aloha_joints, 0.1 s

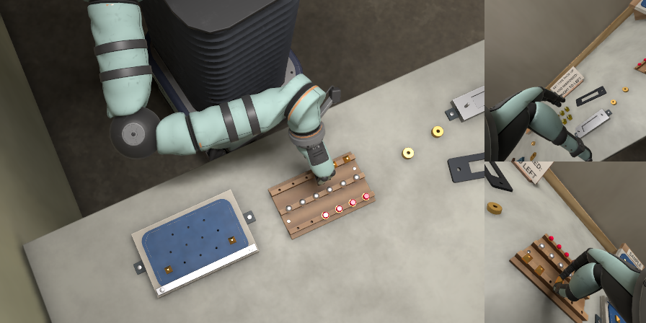R joints 68 41 -62 105 68 -108 117, 539 -95 45, -1 -1 -100, 99 -16 0, 2, tips 13 28 104, 13 48 105, 5 37 59. L joints 77 82 -37 118 112 -107 88, 494 266 295, 0 0 -100, -100 0 0, 81, tips 13 10 103, 18 -89 104, 3 -90 105. Torso joints 219. Base. Camera 702 -375 1265, -21 13 -97, 54 84 0
[1.348, 1.430, -0.650, 2.060, 1.951, -1.870, 1.537, 1.00, 0.013, 0.010, 0.103, 0.018, -0.089, 0.104, 0.003, -0.090, 0.105, 1.178, 0.714, -1.082, 1.838, 1.185, -1.881, 2.037, 0.03, 0.013, 0.028, 0.104, 0.013, 0.048, 0.105, 0.005, 0.037, 0.059, 0.219, 0.000, 0.000, 0.000]

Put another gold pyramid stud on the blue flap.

[1.350, 1.429, -0.651, 2.059, 1.951, -1.871, 1.539, 1.00, 0.013, 0.010, 0.103, 0.018, -0.089, 0.104, 0.003, -0.090, 0.105, 1.156, 0.819, -1.043, 1.910, 1.218, -1.862, 1.997, 0.00, 0.014, 0.038, 0.101, 0.015, 0.038, 0.101, 0.005, 0.037, 0.056, 0.219, 0.000, 0.000, 0.000]
